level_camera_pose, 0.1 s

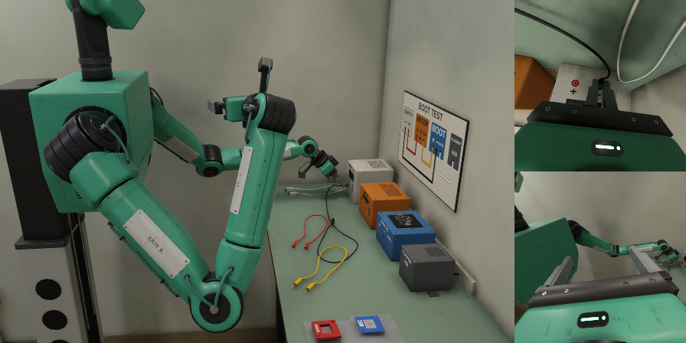R -52 211 1039, -37 7 93, 93 1 37, 110. L 319 656 1640, 67 74 5, -6 -1 100, 9. Base. Camera 1530, -1 34 94, 100 2 0
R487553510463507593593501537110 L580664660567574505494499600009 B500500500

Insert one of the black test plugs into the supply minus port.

L582664660568573505494499600000
